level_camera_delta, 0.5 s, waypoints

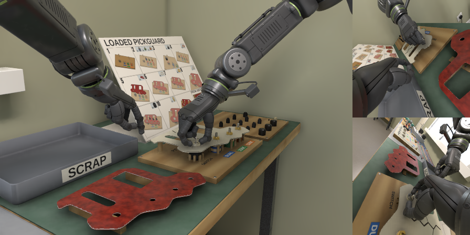R 43 244 655, -5 100 -2, -84 -6 -54, 9, tips 14 24 90, 14 55 92, 5 36 62, -8 33 55, -18 33 49. L -115 207 615, -11 99 8, -62 0 -78, 0, tips 28 -66 80, 24 -92 102, 5 -33 54, -8 -32 50, -19 -32 46. Base. Camera 273, 0 26 96, 100 -1 0

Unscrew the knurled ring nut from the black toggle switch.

R501497497499469500491t501508497i502491496m500500497r500500498l501500499 L500500500500500500501t500500500i500501500m500500500r500500500l500500500
